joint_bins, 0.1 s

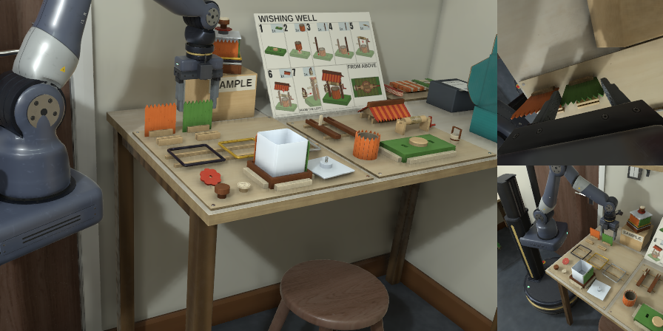R joints 4 32 86 1 61 109, 512 -27 67, 1 2 -100, 92 -40 0, 79. Torso joints 444. Base. Camera -542 -953 507, 75 53 -39, 60 -79 7

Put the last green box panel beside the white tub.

128 129 128 128 128 128 160 128 128 128 128
